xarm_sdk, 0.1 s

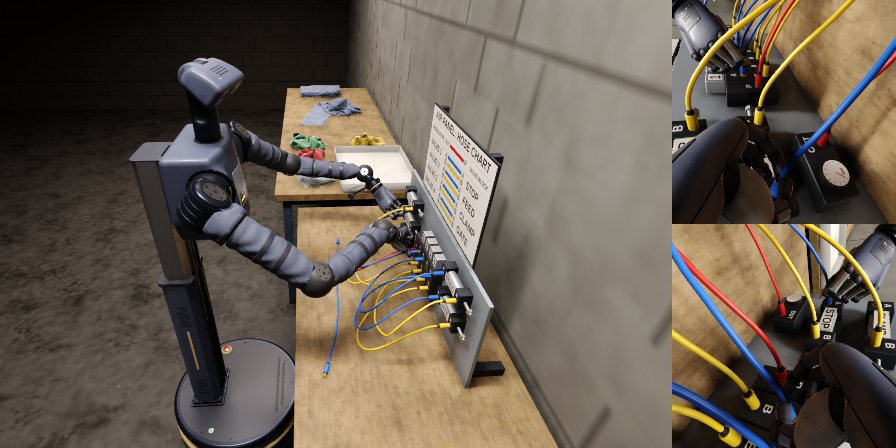R 678 15 156, 70 -9 -71, 3 99 -10, 0, tips 17 36 107, 19 57 108, 6 43 74, -10 40 66, -21 39 60. L 684 277 146, 69 3 -72, -4 100 0, 0, tips 18 -36 106, 19 -56 109, 6 -43 74, -10 -40 66, -21 -39 59. Base. Camera 320 -1067 989, 7 84 -54, 100 -7 1
right.set_servo_cartesian([678.4, 15.2, 156.1, -172.0, 44.1, -176.2])
right.set_gripper_position(0)
right.move_thumb(17.2, 36.2, 106.6)
right.move_index(18.5, 56.9, 108.4)
right.move_middle(5.8, 43.0, 73.6)
right.move_ring(-9.8, 40.0, 65.9)
right.move_little(-21.0, 38.7, 59.8)
left.set_servo_cartesian([684.2, 276.9, 146.1, -180.0, 43.9, -177.7])
left.set_gripper_position(0)
left.move_thumb(17.7, -36.5, 106.5)
left.move_index(18.8, -56.2, 108.8)
left.move_middle(6.3, -43.5, 74.4)
left.move_ring(-10.1, -40.4, 66.0)
left.move_little(-21.1, -39.2, 59.2)
base.move(0.0, 0.0, 0.0)

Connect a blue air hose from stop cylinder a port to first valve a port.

right.set_servo_cartesian([684.1, 14.3, 155.8, -172.0, 44.0, -176.2])
right.move_thumb(18.3, 39.7, 104.5)
right.move_index(19.5, 52.5, 105.8)
right.move_middle(5.8, 43.5, 72.1)
right.move_ring(-9.8, 40.0, 63.9)
right.move_little(-21.0, 39.2, 57.7)
left.set_servo_cartesian([688.1, 278.0, 147.0, -180.0, 44.0, -177.6])
left.move_thumb(18.1, -42.0, 102.0)
left.move_index(19.8, -47.3, 102.7)
left.move_middle(6.3, -43.5, 72.4)
left.move_ring(-10.2, -40.4, 65.2)
left.move_little(-21.0, -39.3, 58.2)
base.move(0.1, 0.0, 0.0)
